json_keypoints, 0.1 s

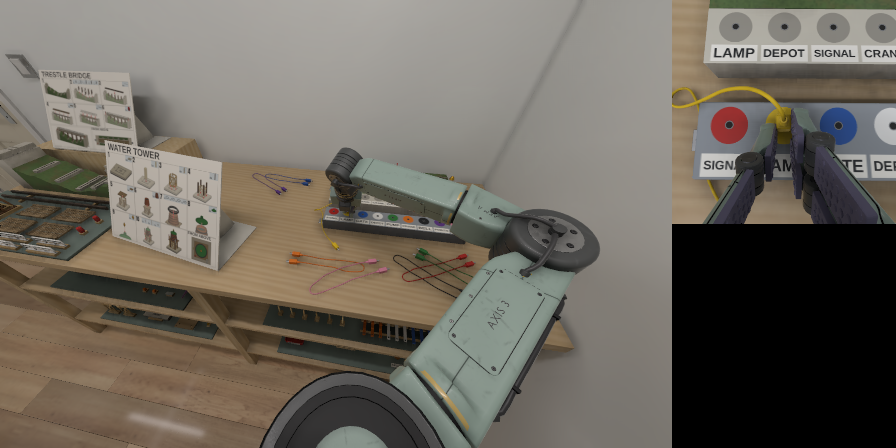R 809 62 68, 49 0 -87, -1 -100 0, 11. Base. Camera 238 13 533, 72 11 -68, 15 -99 0
{"arm": {"points": [750.2, 62.1, 172.8, 809.0, 77.1, 68.2, 808.7, 46.4, 68.1]}, "base": [0.0, 0.0, 0.000]}

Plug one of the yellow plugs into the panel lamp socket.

{"arm": {"points": [750.2, 62.1, 172.9, 809.1, 84.6, 68.2, 808.6, 38.7, 68.1]}, "base": [-0.2, -0.1, 0.000]}
